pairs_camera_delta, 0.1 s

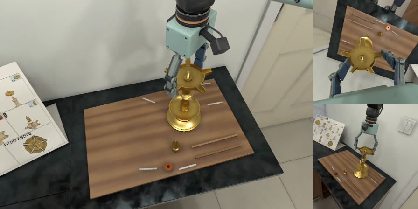R 77 -70 552, 5 54 84, -64 66 -39, 108. Base. Camera 657, -5 -55 -83

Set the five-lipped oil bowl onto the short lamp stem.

rotation rx=+0.1 ry=+0.0 rz=+0.0 grip=+16 | base forward=+0 left=+0 turn_left=+0.0
